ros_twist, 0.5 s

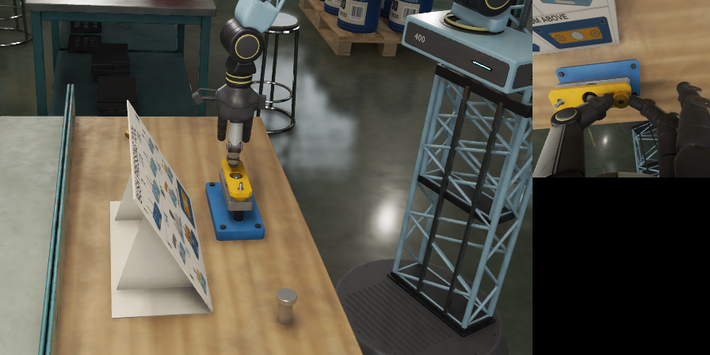R 680 -104 132, 0 1 -100, -53 -85 -1, 23, tips 0 -24 175, 30 100 175, 0 22 177, -30 99 175. Camera 1528 1166 928, -52 -70 -49, -83 56 9

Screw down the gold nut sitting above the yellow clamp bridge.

twist: {linear: {x: 0.000, y: 0.000, z: 0.001}, angular: {x: 0.00, y: 0.01, z: -1.45}}
gripper: {position: 0.008}
thumb: {thumb_x: 0.000, thumb_y: 0.000, thumb_z: 0.000}
index: {index_x: 0.000, index_y: 0.000, index_z: 0.000}
middle: {middle_x: 0.000, middle_y: 0.000, middle_z: 0.000}
ring: {ring_x: 0.000, ring_y: 0.000, ring_z: 0.000}
